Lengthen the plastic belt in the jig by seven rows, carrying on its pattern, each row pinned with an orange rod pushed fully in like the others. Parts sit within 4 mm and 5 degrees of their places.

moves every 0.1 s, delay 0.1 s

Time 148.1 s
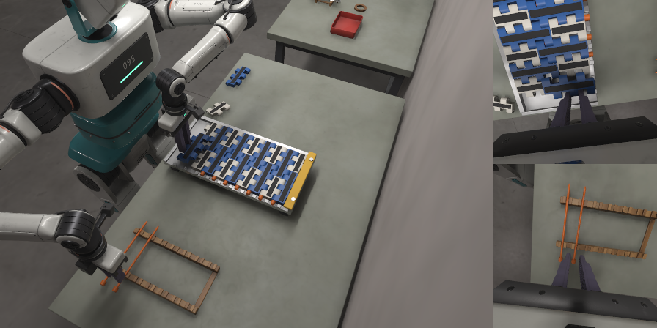C554 R417730328500600500590500457021e342660336 L452725431500600500457500410019e497642490

hold
hold
L497502501
L494505503
L495507502
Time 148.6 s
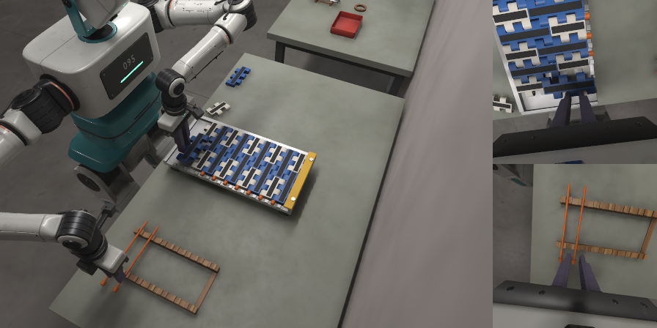C554 R417730329500600500590500457021e342660336 L451726431500600500457500410019e497643489

L498507501
L500505501
L502503501
L504502499
L506503497
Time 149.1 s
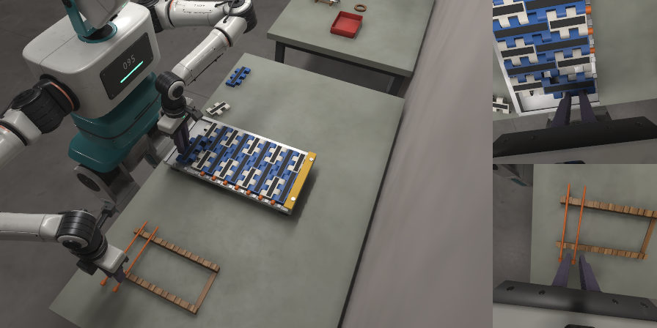C554 R417730329500600500590500457021e342660336 L450729432500600500457500410019e497644489

L506505497
L505506497
L503505498
L501503499500500500510
L500502500
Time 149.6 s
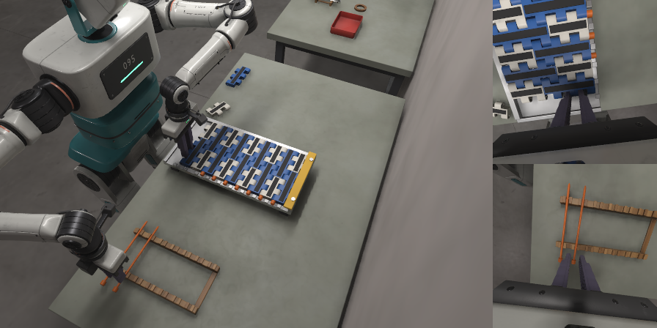C554 R417730329500600500590500457021e342660336 L453731431500600500457500410019e497646489

hold
hold
hold
hold
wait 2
R500508499500499500500 L500491500
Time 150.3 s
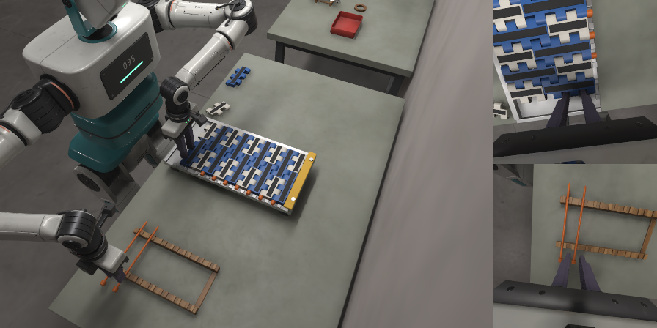C554 R417730329500600500590500457021e342660336 L453732431500600500457500410029e497646489

R499516497 L501483501
R499519498 L507478509
R500519500 L515478520
R501515501 L524486532
R500510500500500500479 L529496540
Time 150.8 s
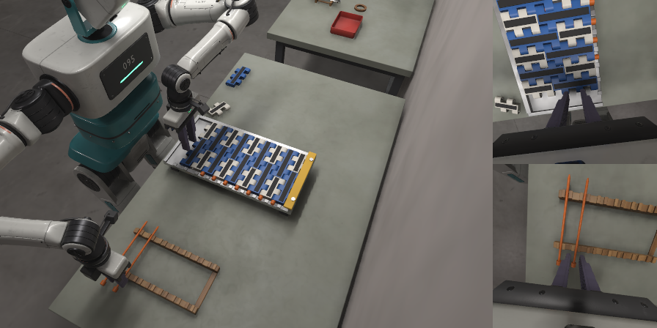C554 R417738328500600500591500458021e343660335 L456723435500600499457499410029e499642496

L530501544
R500501500 L529502545e501501558
L526502546
L524502548501501499500
L522502549
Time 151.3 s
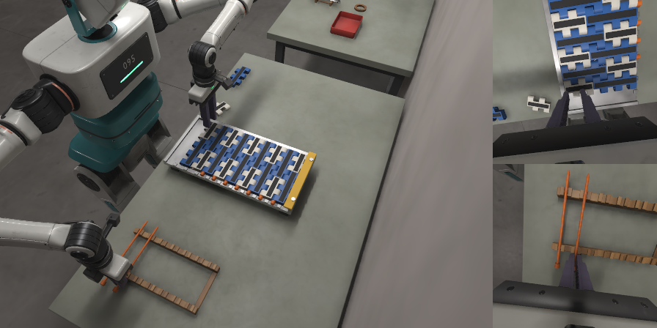C554 R417741328500600500591500458005e344660335 L472722459499600499457499410029e500643528

L520502550
L518502550
R500499500 L516502551
R500493500 L513502552
R501486502 L510502553
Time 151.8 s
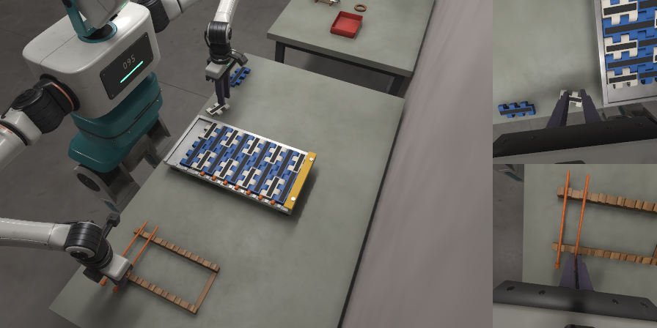C554 R417741328500600500591500458004e343660335 L482723487500600499456499410029e487650563

R504482510 L508502554
R509481519 L507501554501501500500
R515486529 L505501554
R519493538 L503502553e444525523
R520498542e526487492 L502503552e446524517
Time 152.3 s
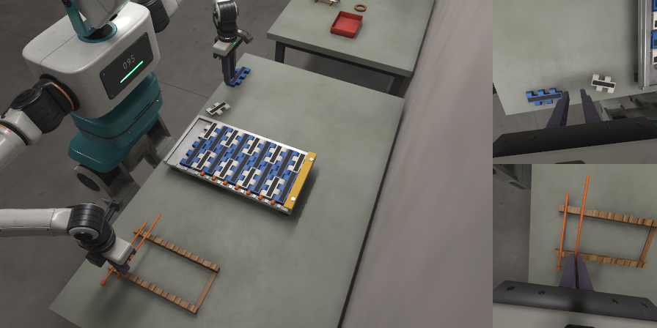C554 R421732336500600500591500458004e346659334 L485724517500600499455499411029e457662587

R521500542 L501505548e452518510
R521499542 L500510539e462510506
R520500542501501500500 L501514526e474507503
R519500537 L500514513
R516500531 L500510504
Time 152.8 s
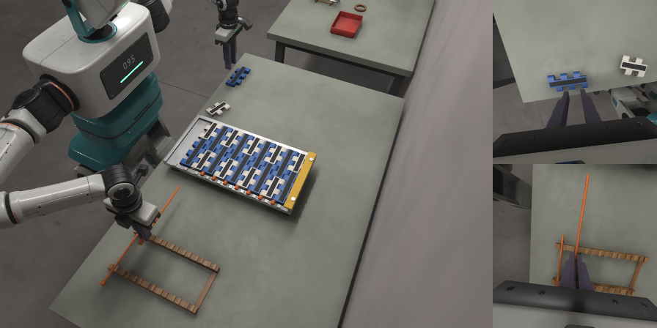C554 R432731359499600499591500458004e364651331 L485729539500600499455499411029e432671592

R511500523501500499500 L500506500
R507500516
R504500508
hold
hold
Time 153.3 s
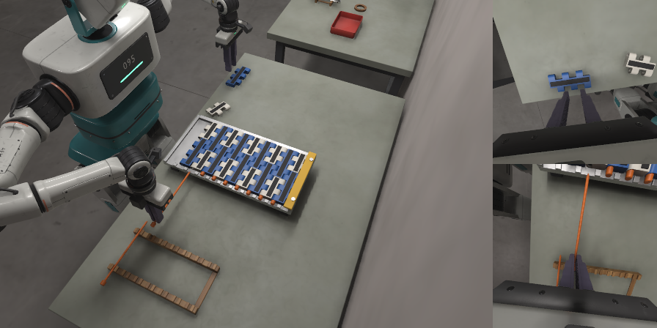C554 R437731371500600500590500457004e376648331 L485732540500600500455500410029e431671592

R500500500
L500501500
R500501502 L500507500
R501501504 L500515500
R503501507 L500519500
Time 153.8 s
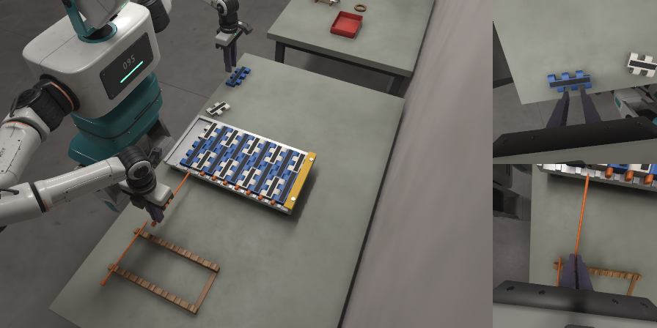C554 R438732371500600500590500457004e376648331 L485734540500600500455500410029e431671592

R505500509 L500520500
R505500510 L500516500
R504500509 L500510500
R502500506 L500505500e499502500
Le500504499
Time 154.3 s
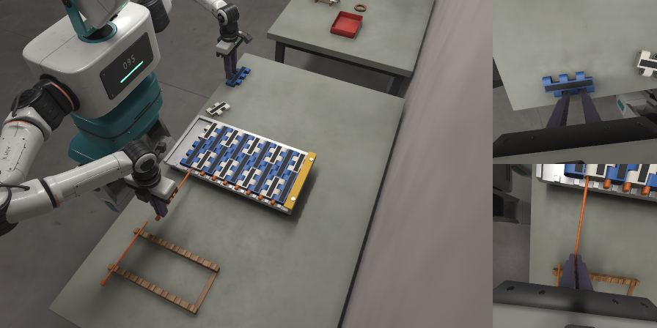C554 R440732376500600500590500457004e382648331 L485742540500600500455500410029e431670592

Re501496501
L500500500500500500471
L500500500
hold
hold
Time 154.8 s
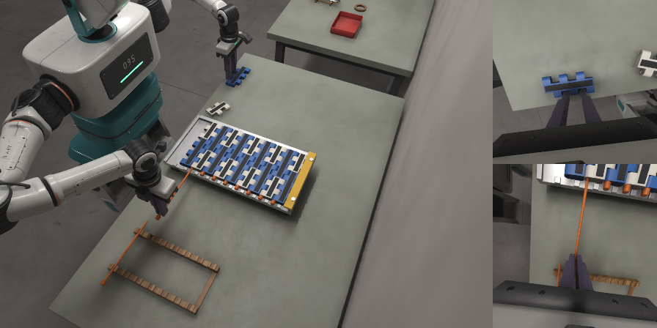C554 R440732376500600500590500457004e382646332 L485743540500600500455500410023e431670592

hold
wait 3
R504500506 L500492498
R507500513 L500483493
R510500521 L500479480
R513500526 L500479466
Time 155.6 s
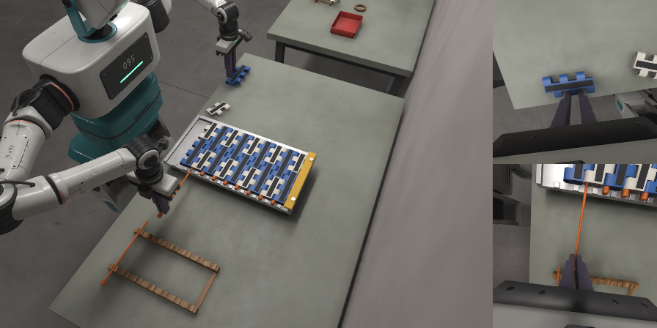C554 R441732379500600500590500457004e386646332 L485739539500600500456500410019e432670592

R515500529 L500484455
R515500530 L499488449
R514500530 L496490448
R514500530e532494516 L492490447499499500500
R514500530 L489491448
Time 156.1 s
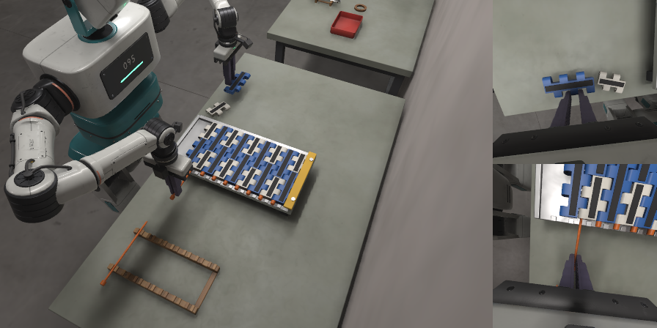C554 R449732395500600500590500457004e404644338 L485730515500600501455501410019e460661585

R514500528 L487490448e551473458
R511500522 L483490449
R508500515500500499515 L480489451
R504500508 L475490452
R502500503501500500500 L473490453
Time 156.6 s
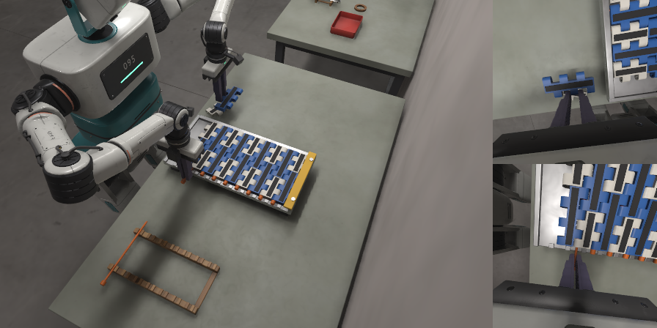C554 R455732408500600499590500457004e418643347 L477725487500600501456501410019e488647560

L470490455e521480439
L468490457499499501500e514481438
L466491460e507483438
R499500499 L466493463
R497500495 L472501471
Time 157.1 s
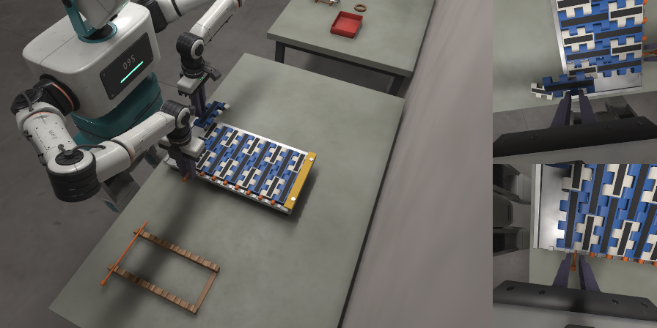C554 R456732409500600500590500457019e418643347 L458719461500600501457501410019e499635518

R494499489 L480508481
R492499483 L490511490
R490499479 L497510496
R490499481 L500506499
R493499486
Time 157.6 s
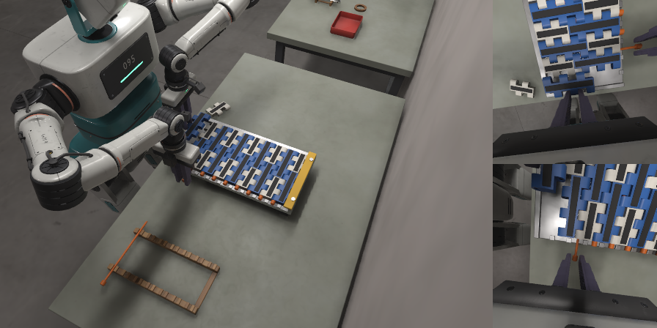C554 R452731402500600500590500457019e411643342 L451723454500600500457500410019e499637508

R497500493
hold
R500500500
hold
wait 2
R500500500500500500480 L501502501
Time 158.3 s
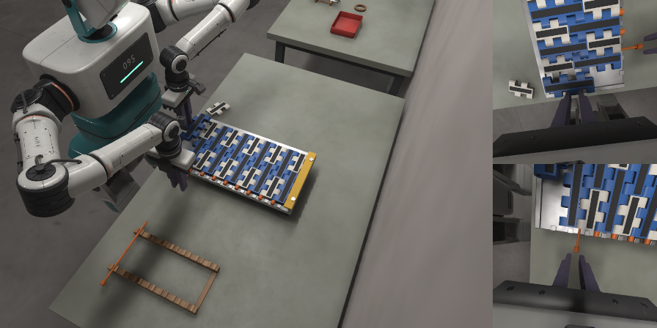C554 R450731398500600500590500457019e407643340 L451724453500600500457500410019e499637508

L503504501
L503506500
L502506499
L501505499500500499500
L501503499
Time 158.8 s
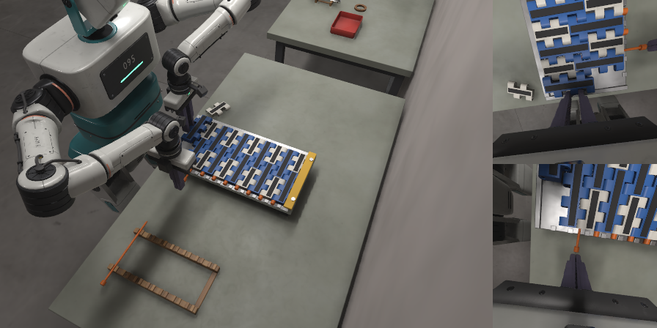C554 R450731398500600500590500457000e407643340 L452726454500600500457500410019e500638508

hold
L500500499
L500501499
L500502499
L500505500
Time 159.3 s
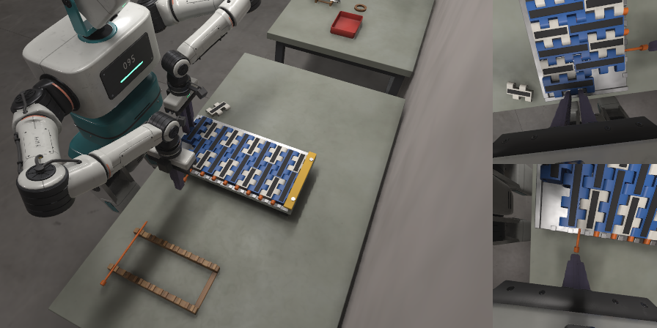C554 R450731398500600500590500457000e407643340 L452727453500600500457500410019e500639507

L500507500
L500506500
L500505500500500500511
hold
hold
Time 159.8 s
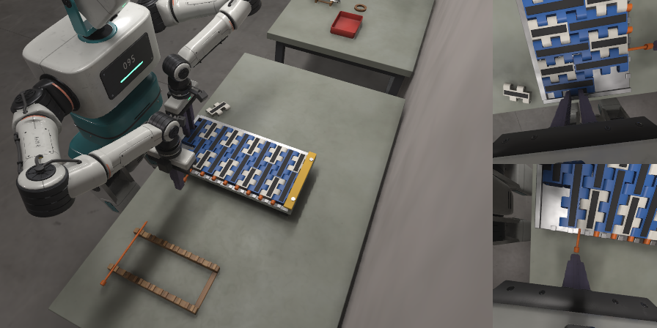C554 R450731398500600500590500457000e407643340 L452730453500600500457500410029e500641506

hold
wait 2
R503500506 L500493500
R506500512 L501485501
R509500518e519496512 L505480509500502501500
R510500520e520496513 L509480519501504502500
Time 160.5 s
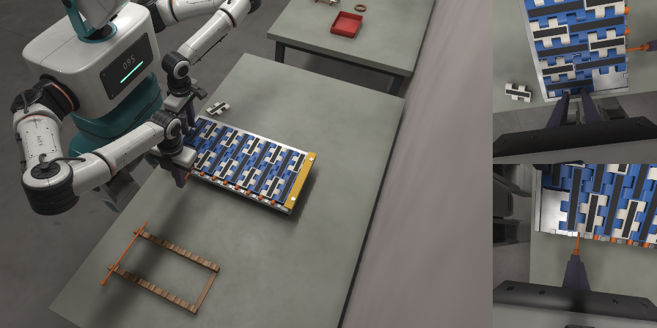C554 R451731401500600500590500457000e410643342 L452727453500600500457500410030e500639507

R509500518e517499511 L514488530502506503500
R507500514e513499509 L518497538503509504500
R504500509 L520503542503510504500
R502500504 L521506544504510504500
L521506544504510504500e485512553
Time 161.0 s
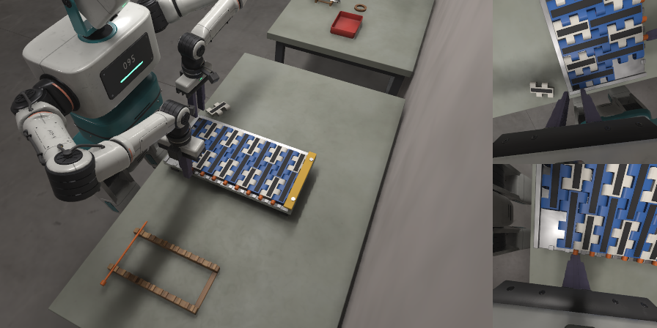C554 R456731410500600500590500457000e419642348 L461722473494600504444500417030e497643539

R500499499 L520507543504510503500
R497498494 L519508539503509503500
R494497488 L516510535503508503500
R491498484 L512513527503506502500
R489499482500500500510 L507514518502504501500
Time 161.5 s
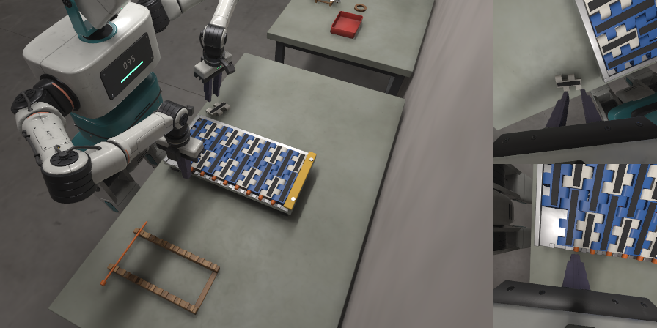C554 R454730407500600500590500457000e416642346 L470726493488599510432499427030e488649560

R484499475500500500507 L503512509
R479498467500500500508 L500509503
R475498461e452501480 L499505501
R473497458
R472497457 L500500500
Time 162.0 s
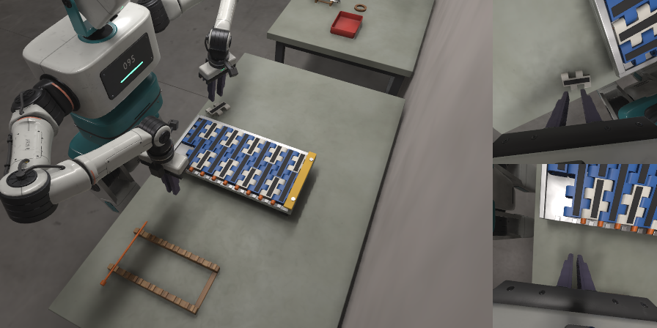C554 R445730391501600501590500457010e397643336 L472732498487598512429499430030e486653564

R472498456499500501506
R472497457
R472497457499500501503
R472498456
R472498456499500501503
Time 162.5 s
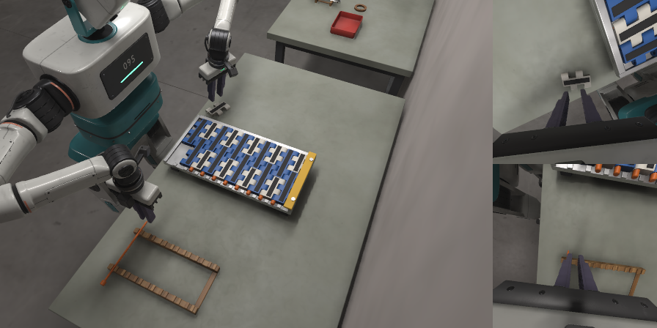C554 R430728367501600501591500457015e364651331 L472732498488599512429500430030e486653564

R472497456
R473497456
R474498457
R475500460499500501504
R480503468
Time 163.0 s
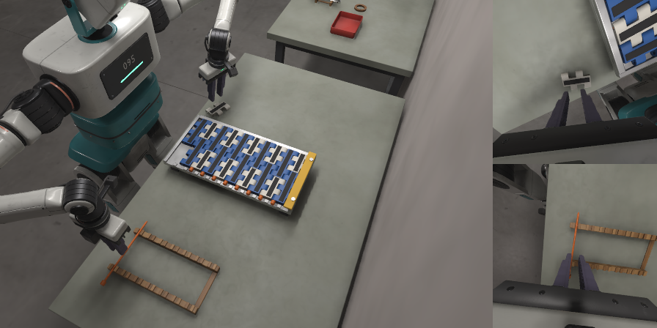C554 R415727343501600500591500458018e340661337 L472732498488599512429500429030e486653564

R486507477
R493508488
R498508496e499505502
hold
hold
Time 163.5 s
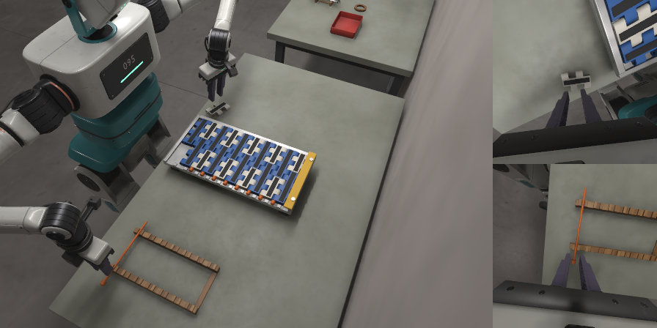C554 R408730333500600500591500458022e333664340 L472732498488599512429500430030e486653564

hold
hold
R500508499 L499508501
R499516497500499500500 L498516502
R499519498 L498519502
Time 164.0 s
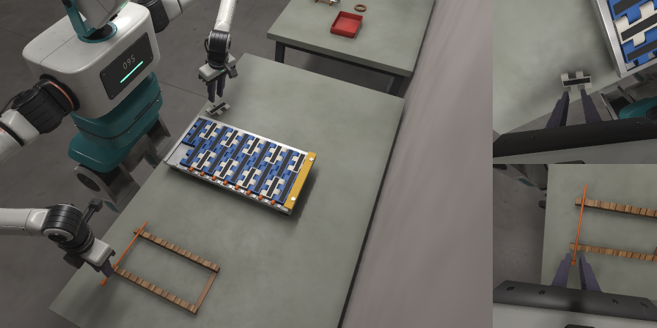C554 R408733332500600500591500458022e334665340 L472734498488598512429500430030e486653564

R500519499 L498519502
R500515500 L498515502
R500510500 L499510501
R500505500 L499505501
hold
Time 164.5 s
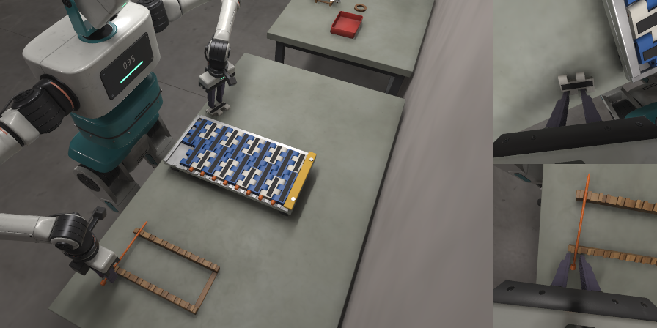C554 R408741332500600500591500458022e334664340 L471742499488598512429500430030e487657563

L500500500
R500500500500500499478 L501500499500500500471
hold
L500500500
hold
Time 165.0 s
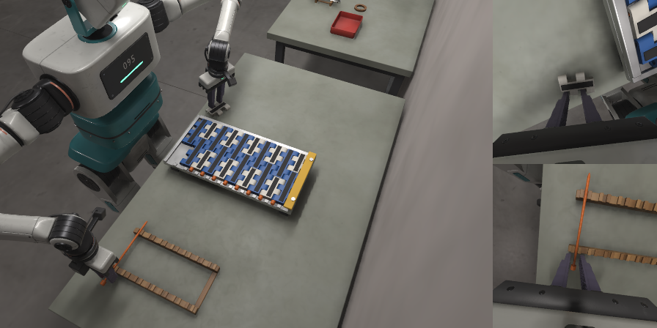C554 R408741332501600500591499458022e333664340 L471743499488598512429500430030e487657563

hold
hold
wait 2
R500493500 L500492500
R501486502 L499483499e499490499
R504481510 L497473495500499500500
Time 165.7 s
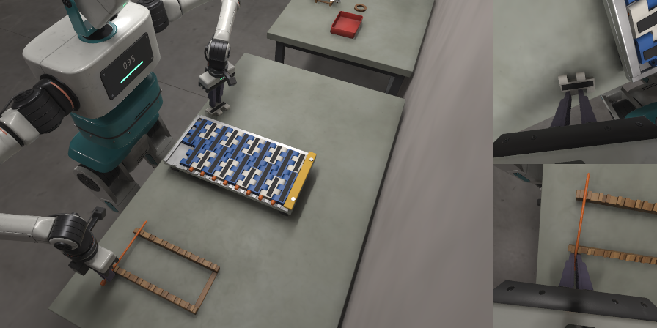C554 R408739332501600499591499458004e333664340 L471740499488599512429500429018e486655564

R509480519 L495467490501498500500
R515486530 L492467481501497500500
R519494538501501501500 L487471472500496500500
R521499541 L483480463500494501500
R521500542 L480488457500493501500e521481448
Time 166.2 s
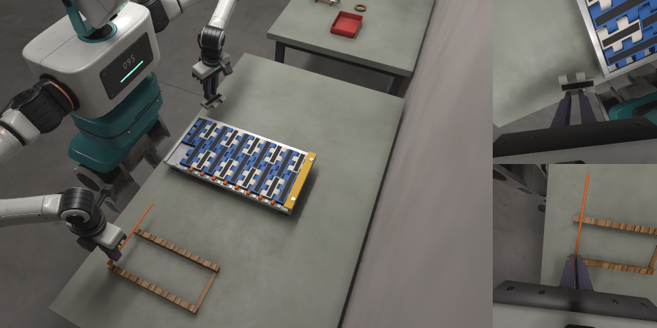C554 R414732345500600499591500458004e340661337 L467725491488599512432501426018e491647555

R521500543 L479493454499493501500e517484444
R520500542e540481490 L479495453499493500500e513487444
R518500538 L478495453499492501500e508491444
R516500531 L478496453499492501500e503492446
R512500523 L478496452499493500500
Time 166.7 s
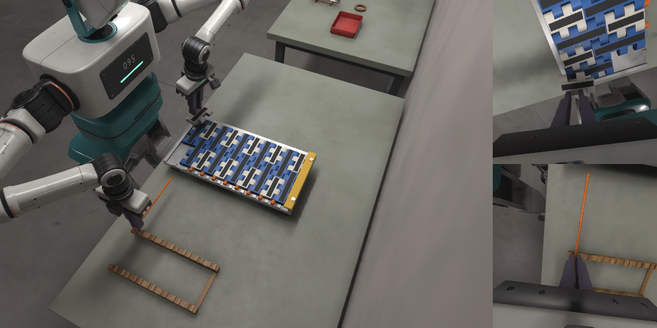C554 R425732367499600499591500457004e361652331 L456720466486598511443501418018e500639524

R508500516 L479496453499493500500
R504500508 L480497456499493500500
L483501460499493500500
L486506469498495500500
R500500500 L490510478498497500500
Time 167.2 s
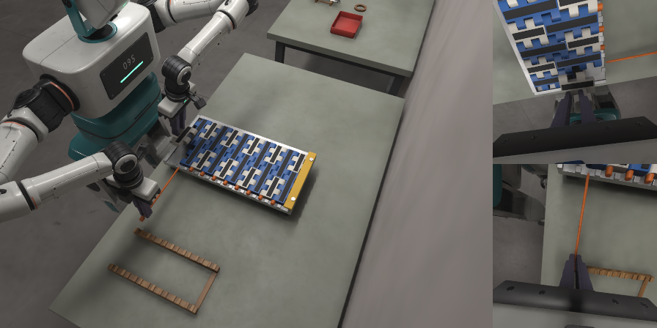C554 R428732375500600500591500458004e370649331 L445719441485598509454501411018e497637495

L496511489499498500500
L500510497
L500506500
hold
L500500500
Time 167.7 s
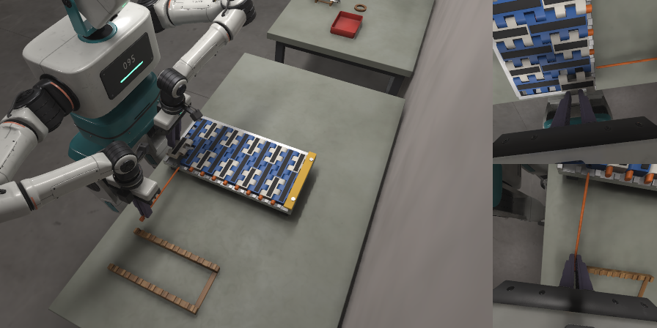C554 R429732375500600500591500458004e370649331 L442724436484599507457500410018e496639489

hold
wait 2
L501502500
L502505500
L503508499
L502510499
